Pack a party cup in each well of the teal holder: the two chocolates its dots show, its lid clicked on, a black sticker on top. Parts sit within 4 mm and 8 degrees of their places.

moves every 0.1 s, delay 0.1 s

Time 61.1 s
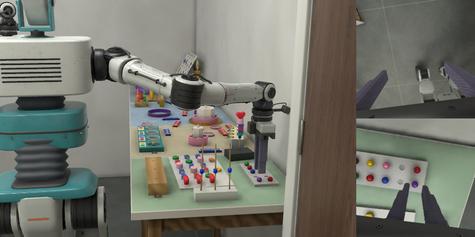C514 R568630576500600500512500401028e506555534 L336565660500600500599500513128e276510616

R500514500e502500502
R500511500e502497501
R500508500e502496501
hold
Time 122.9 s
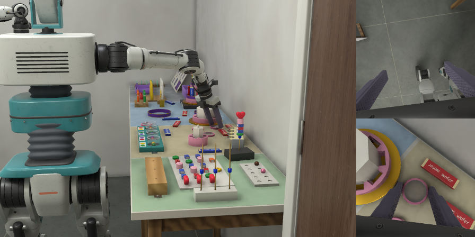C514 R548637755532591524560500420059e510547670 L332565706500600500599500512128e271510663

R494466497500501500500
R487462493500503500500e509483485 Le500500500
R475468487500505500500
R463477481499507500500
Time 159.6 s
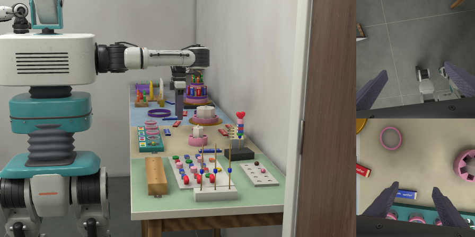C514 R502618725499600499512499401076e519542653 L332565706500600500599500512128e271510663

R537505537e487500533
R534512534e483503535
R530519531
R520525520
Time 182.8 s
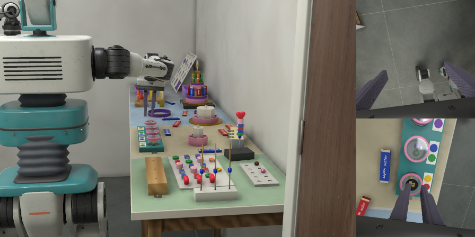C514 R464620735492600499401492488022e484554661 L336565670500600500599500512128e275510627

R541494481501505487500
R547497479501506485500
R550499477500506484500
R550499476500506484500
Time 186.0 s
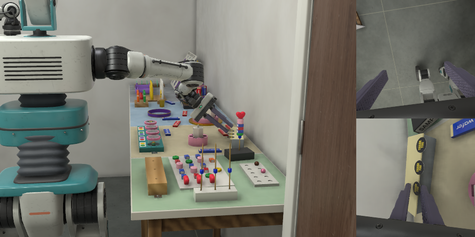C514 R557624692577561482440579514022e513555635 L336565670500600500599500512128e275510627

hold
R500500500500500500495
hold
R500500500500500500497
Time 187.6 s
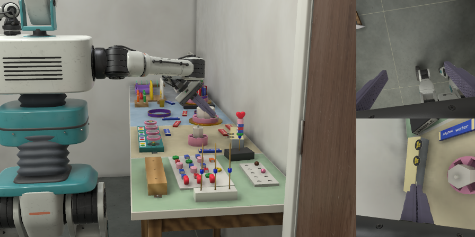C514 R537609698572569489432572512000e513550635 L336565670500600500599500512128e275510627

R448502514500496507500
R447502514500496507500e485500519
R448501514501496507500
R448501514501496507500
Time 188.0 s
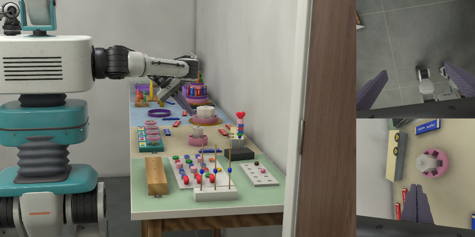C514 R511610704564577494423564507000e506551645 L336565670500600500599500512128e275510627

R447502514500496508500e481496520
R447502514500496508500e480487521
R449505514500495507500e479493519
R453510512500496507500e478502517
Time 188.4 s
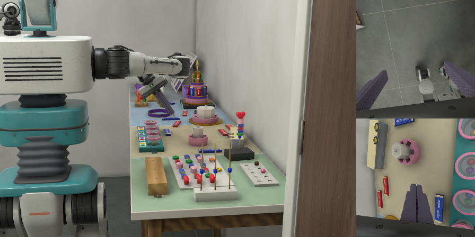C514 R491610710556583498417556503000e499549652 L336565670500600500599500512128e275510627

R466517508500497505500
R480519505500498503500
R492513502
R498504501
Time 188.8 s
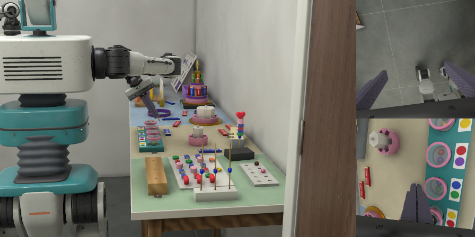C514 R475617713550586500414550499000e491551657 L336565670500600500599500512128e275510627

hold
hold
R500500500501500500516
hold
R501500500500500500500
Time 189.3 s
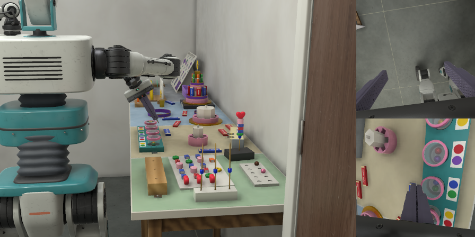C514 R475618714550587501413550499000e491552657 L336565670500600500599500512128e275510627

hold
hold
hold
hold
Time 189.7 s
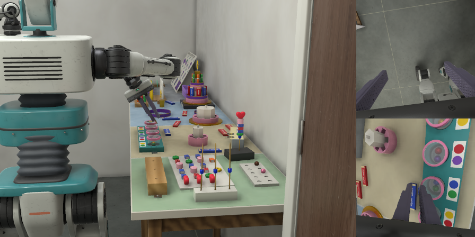C514 R475618714550587501413550499016e491552657 L336565670500600500599500512128e275510627

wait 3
R499500500
R495504500
R491509501499500501500
R490509501499500505500
R491507500500500510500
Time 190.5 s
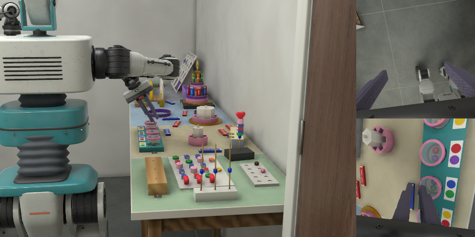C514 R473619714549587501413549499016e490552658 L336565670500600500599500512128e275510627

R493506499500500513500
R493506500500500514500
R493506500500500513500
R493506500500500512500
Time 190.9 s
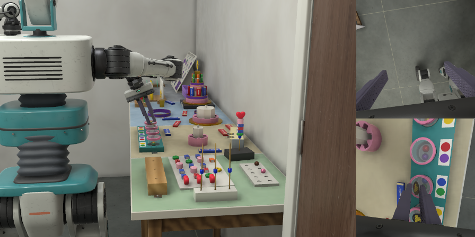C514 R469622714534594500406534499016e494553655 L336565670500600500599500512128e275510627

R496504500500500508500
hold
hold
hold
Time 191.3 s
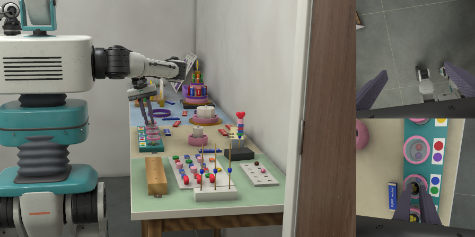C514 R468624714522598500402522499016e497554653 L336565670500600500599500512128e275510627

R498502500500500508500
R497504500500500516500
R499504500500500520500
R499503500500500519500
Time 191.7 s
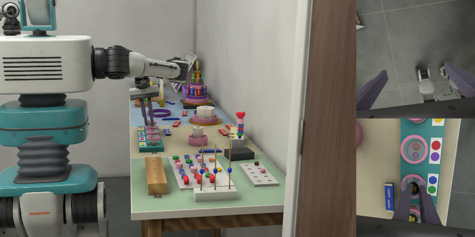C514 R467625714507600500400507499016e502555648 L336565670500600500599500512128e275510627

R499503500500500511500
R500505499
hold
hold
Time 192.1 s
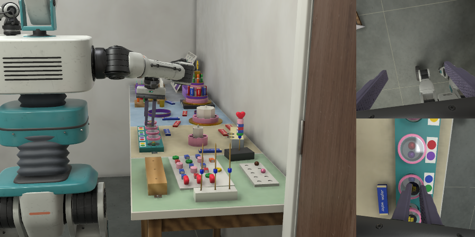C514 R466626714493600500400493499016e504555646 L336565670500600500599500512128e275510627

R500498500
R500494500500500500506
R499486501
R500481500
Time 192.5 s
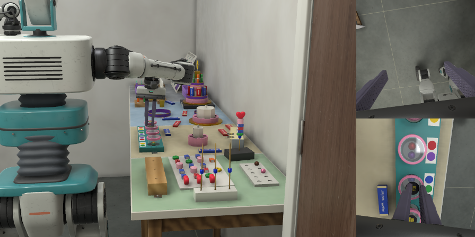C514 R467625714493600500400493499016e504555646 L336565670500600500599500512128e275510627

R500486500
R500495500
hold
hold
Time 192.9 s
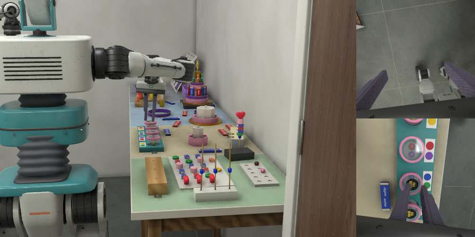C514 R467619714493600500400493499022e504553646 L336565670500600500599500512128e275510627

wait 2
R514497497500500496500
R529494494500499491500
R542495491500499487500
R550498489500499484500
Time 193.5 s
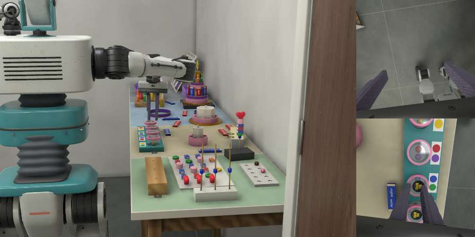C514 R475618712502600500400502498022e507551644 L336565670500600500599500512128e275510627

R554498488500499483500
R554498488500499483500
R553499488500499483500
R553499487500500483500
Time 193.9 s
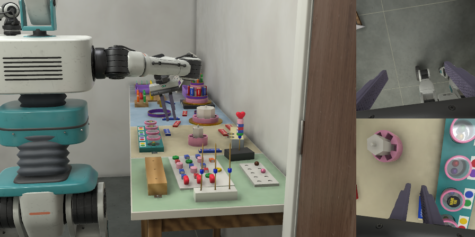C514 R495617708524597501403524497022e511550639 L336565670500600500599500512128e275510627

R552499486501500483500
R552498485501499483500
R551497482500499483500
R549497479500499483500
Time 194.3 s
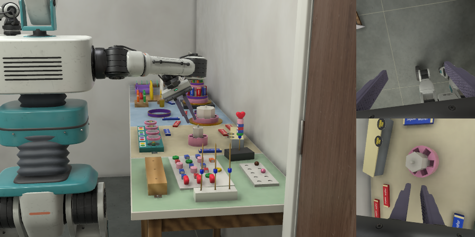C514 R518617702547588502412547497022e516548632 L336565670500600500599500512128e275510627

R546497475501499483500
R543498470501499483500
R537500466501499484500
R530503466501499486500
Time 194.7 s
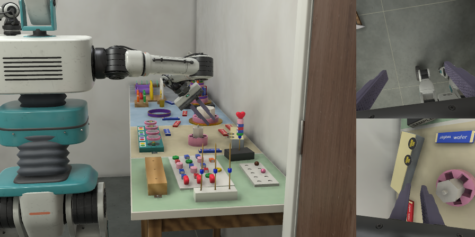C514 R541615689570571504429570496022e522546618 L336565670500600500599500512128e275510627

R520510475500500491500
R510515486500500495500
R504511494
hold
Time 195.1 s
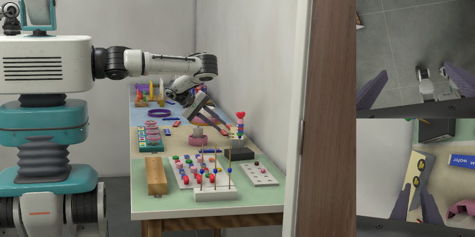C514 R548620679579562505438579496022e523546614 L336565670500600500599500512128e275510627

R500501500
hold
R501501500
R505504500
R510508500
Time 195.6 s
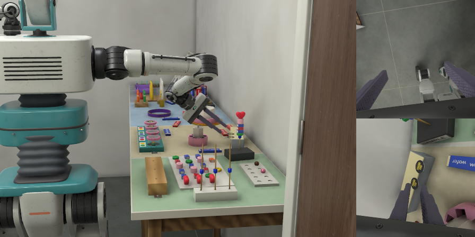C514 R548620680578562505438579496022e523546614 L336565670500600500599500512128e275510627

R512509501500501500500
R511509501
R509507501
R508506501
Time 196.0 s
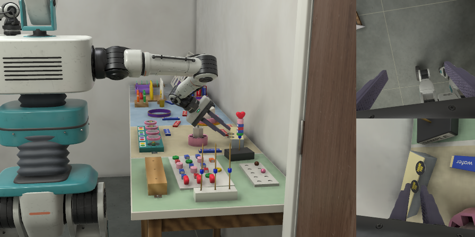C514 R553625680578562504438579496022e523547615 L336565670500600500599500512128e275510627

R505503500
R502500500
R501496500
R500493500500500500495
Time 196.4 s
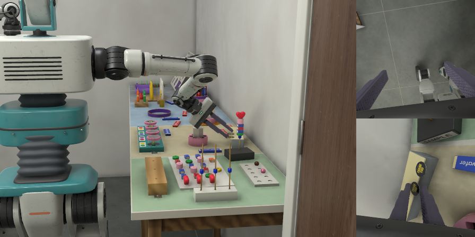C514 R555625680578562504438579496022e523547614 L336565670500600500599500512128e275510627

R500493500
R502494500
R501498500500500500495
hold
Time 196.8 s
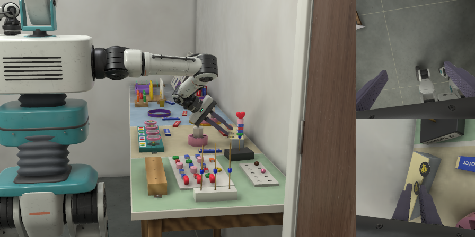C514 R556623680578562504438579496017e523546614 L336565670500600500599500512128e275510627

R500500501500500500497
R500500500
R500500500500500500497
hold
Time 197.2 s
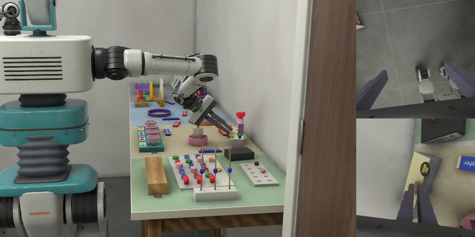C514 R556623680578562504438579496008e523546614 L336565670500600500599500512128e275510627

R500500500500500500497
hold
hold
R497488500
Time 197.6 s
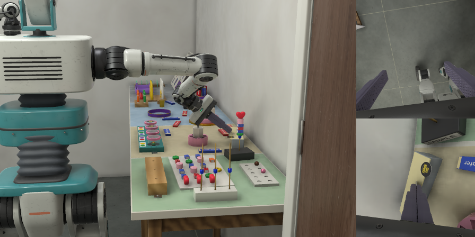C514 R556623680579562504439579497000e523546614 L336565670500600500599500512128e275510627

R492474499499499501500
R479468497500498503500
R465473496500497505500
R455484496499496506500
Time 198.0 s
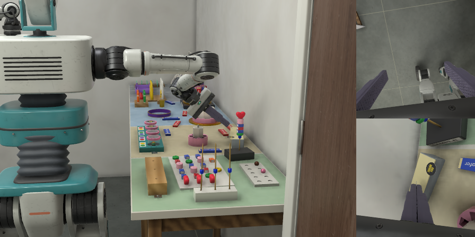C514 R549612679576564506436577495000e525543609 L336565670500600500599500512128e275510627

R450495496499496506500
R447501498499496507500
R447502501499496507500
R447502505498496507500e495505523
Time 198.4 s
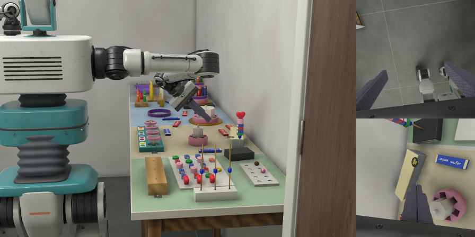C514 R530610678570570510430571490000e524543611 L336565670500600500599500512128e275510627

R447502509498496508500
R448501513498495508500
R449503515498495507500
R451502518498496507500
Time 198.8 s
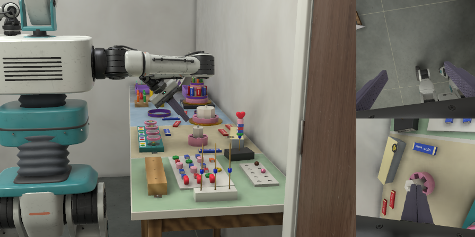C514 R507610681561578513424562483000e521546623 L336565670500600500599500512128e275510627

R452502521498496507500
R454506523499495507500
R458511522499496506500
R470516515499497505500
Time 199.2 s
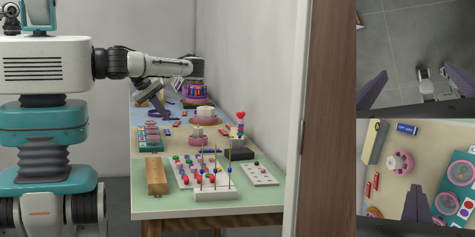C514 R486612690552584515419554476000e512550637 L336565670500600500599500512128e275510627

R484519509499498503500
R495513503
hold
R499500500
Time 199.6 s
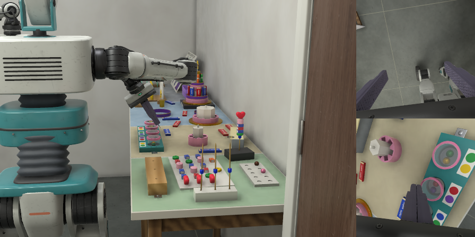C514 R477619695548587514418550473000e507554643 L336565670500600500599500512128e275510627

R500500500
R500500500500500500516
hold
hold
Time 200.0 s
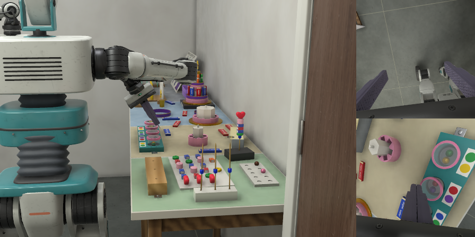C514 R477619695548587515418550473000e507554643 L336565670500600500599500512128e275510627

hold
hold
hold
R497503499501500500500
R493506498501500501500
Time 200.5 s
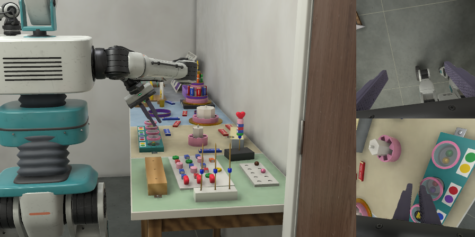C514 R477619695548587515418550473016e507554643 L336565670500600500599500512128e275510627

R492506498499500506500
R492505498497500510500
R493506498496500512500
R493507498496500513500
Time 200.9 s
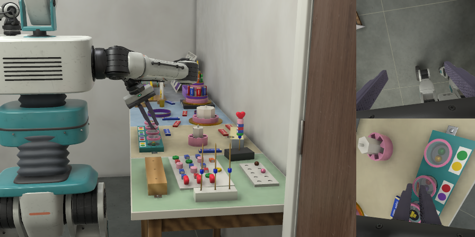C514 R473621694539591513413541472016e508554642 L336565670500600500599500512128e275510627

R493507498496500513500
R494506498496500512500
R497504499498500507500
hold
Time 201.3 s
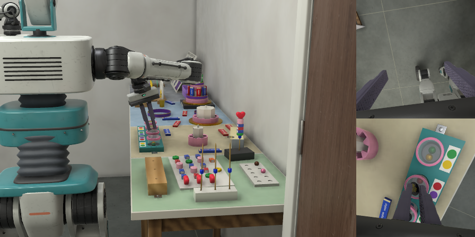C514 R471624693522597507407523471016e511553638 L336565670500600500599500512128e275510627

R499500500
R500499500500500500500
hold
hold
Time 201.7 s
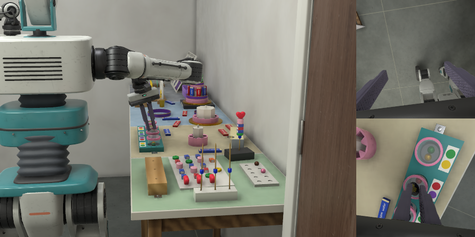C514 R471624693521597507407523470016e512553637 L336565670500600500599500512128e275510627

hold
R498503499497500508500
R497505499495500516500
R498504499494500519500
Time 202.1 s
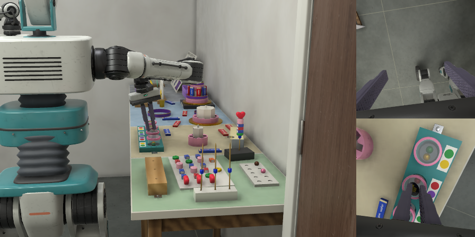C514 R470625693514599504406514470016e512553636 L336565670500600500599500512128e275510627

R499502499495500517500
R499503500497500511500
R499505500
hold
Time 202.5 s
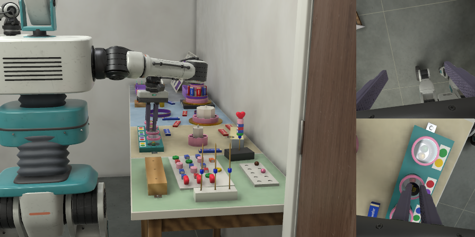C514 R470625693493600499405493470016e516552631 L336565670500600500599500512128e275510627

R500501499
R500498499
R500494500500500500506
R500486500e501494500
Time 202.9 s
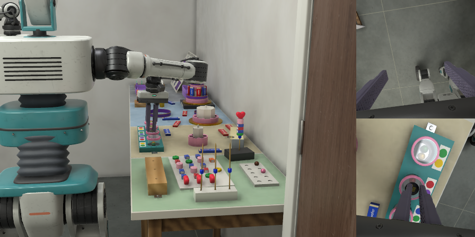C514 R470625692493600498405493470016e516552631 L336565670500600500599500512128e275510627

R500481500e501490501
R500487500e500495501
R500495500
hold
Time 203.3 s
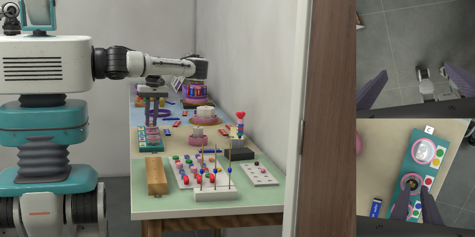C514 R470619692493600499405493470022e516550631 L336565670500600500599500512128e275510627

hold
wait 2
R512497497501502496500
R526495493502504491500
R536495490503506487500
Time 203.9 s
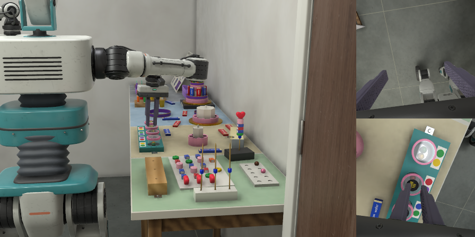C514 R471619692495600499404495471022e517549630 L336565670500600500599500512128e275510627

R542497489503507485500
R545498488503507484500
R545499487503507484500
R545499487503507484500
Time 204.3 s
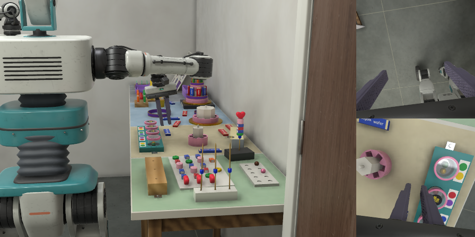C514 R491617686520598504404520482022e521546621 L336565670500600500599500512128e275510627

R545499487502507484500
R545498487501507483500
R544498487501507483500
R544498486501508484500
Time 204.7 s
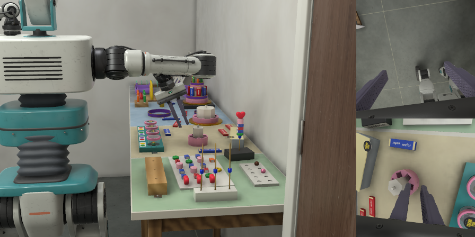C514 R508617682540591504409540491022e523545617 L336565670500600500599500512128e275510627

R544498485500507484500
R544497486500507483500
R543497486500507483500
R542500486499507484500
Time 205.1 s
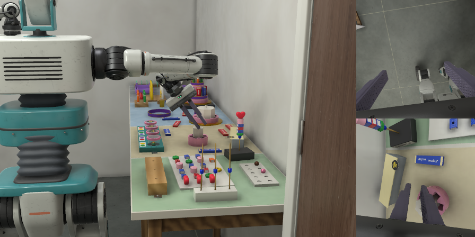C514 R528616675562579499421562501022e524544614 L336565670500600500599500512128e275510627

R540504486498507485500
R530510490499505489500
R518514494499503493500
R508510497
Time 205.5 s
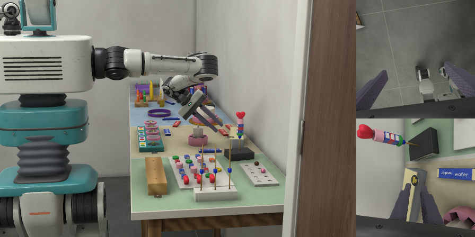C514 R544618670576564491436577507022e524546614 L336565670500600500599500512128e275510627

R502503499500500499500
hold
hold
R506504499
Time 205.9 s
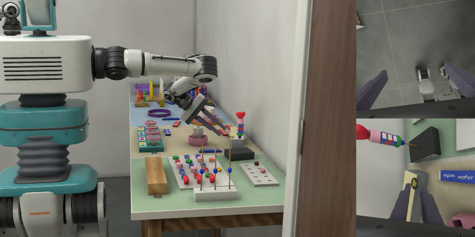C514 R546620669578562490439579507022e523547614 L336565670500600500599500512128e275510627

R511509499
R513510498501500500500
R511509498
R510507498
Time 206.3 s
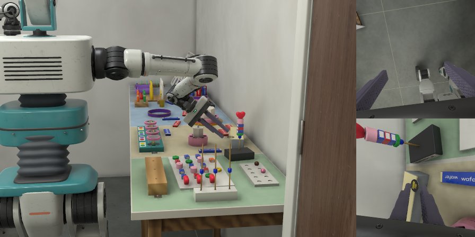C514 R551624668578562490439579508022e523547613 L336565670500600500599500512128e275510627

R508506499
R505503500
R502500500
R500496500
